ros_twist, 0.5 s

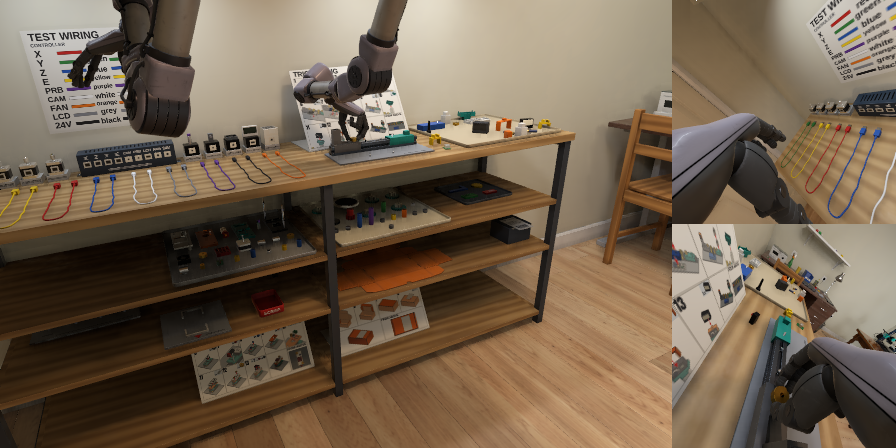R 457 -372 912, 0 0 -100, -51 -86 0, 19, tips 14 30 124, 22 64 125, 5 64 125, -12 43 56, -28 39 51. L 472 334 1140, 12 23 -97, -62 -74 -25, 96, tips 15 12 123, 26 -105 124, 5 -106 125, -16 -106 122, -40 -102 103. Base. Camera -724 543 1236, 75 -53 -39, -59 -81 -5

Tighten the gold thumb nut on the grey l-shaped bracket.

right_twist: {linear: {x: -0.002, y: 0.002, z: 0.008}, angular: {x: 0.00, y: 0.01, z: 1.36}}
right_gripper: {position: 0.024}
right_thumb: {thumb_x: -0.003, thumb_y: -0.016, thumb_z: 0.002}
right_index: {index_x: 0.000, index_y: 0.011, index_z: 0.001}
right_middle: {middle_x: 0.000, middle_y: 0.012, middle_z: 0.002}
right_ring: {ring_x: 0.000, ring_y: 0.000, ring_z: 0.000}
right_little: {little_x: 0.000, little_y: -0.002, little_z: 0.002}
left_twist: {linear: {x: 0.000, y: 0.000, z: 0.000}, angular: {x: 0.00, y: 0.00, z: 0.00}}
left_gripper: {position: 0.096}
left_thumb: {thumb_x: 0.000, thumb_y: 0.000, thumb_z: 0.000}
left_index: {index_x: 0.000, index_y: 0.000, index_z: 0.000}
left_middle: {middle_x: 0.000, middle_y: 0.000, middle_z: 0.000}
left_ring: {ring_x: 0.000, ring_y: 0.000, ring_z: 0.000}
left_little: {little_x: 0.000, little_y: 0.000, little_z: 0.000}
cmd_vel: {linear: {x: 0.000, y: 0.000}, angular: {z: 0.000}}
